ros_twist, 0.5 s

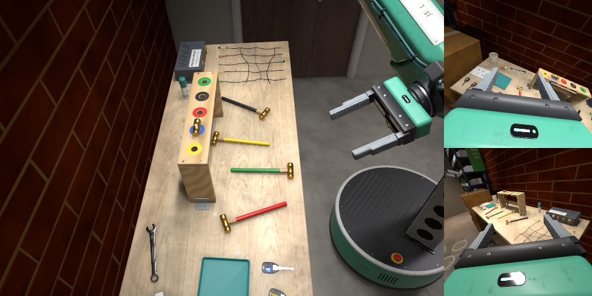R 644 -75 253, 3 100 -7, 100 -3 3, 110. L 124 617 423, 55 77 -31, 82 -57 6, 85. Camera -25 1051 906, 49 -42 -77, -74 -67 -10

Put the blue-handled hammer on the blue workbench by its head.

right_twist: {linear: {x: 0.000, y: 0.001, z: -0.001}, angular: {x: 0.00, y: 0.00, z: 0.00}}
right_gripper: {position: 0.110}
left_twist: {linear: {x: 0.203, y: 0.031, z: -0.077}, angular: {x: -0.13, y: 0.17, z: -0.17}}
left_gripper: {position: 0.085}
